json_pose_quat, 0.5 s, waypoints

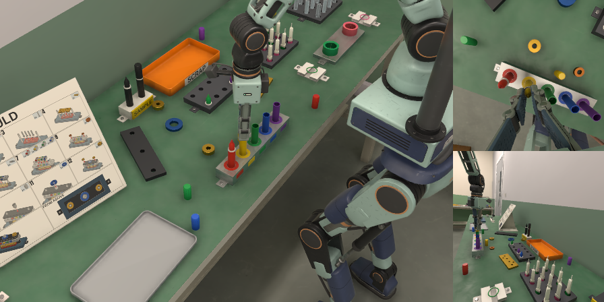R 277 346 113, 1 1 -100, 71 -70 0, 13. Base. Camera -387 1126 1051, 48 -52 -70, -73 -68 1
{"arm": {"position": [0.277, 0.346, 0.113], "rotation": [0.002, -0.922, -0.387, -0.004], "gripper": 0.013}, "base": [0.000, 0.000, 0.000]}

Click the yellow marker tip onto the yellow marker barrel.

{"arm": {"position": [0.276, 0.344, 0.121], "rotation": [0.000, -0.922, -0.387, 0.000], "gripper": 0.007}}
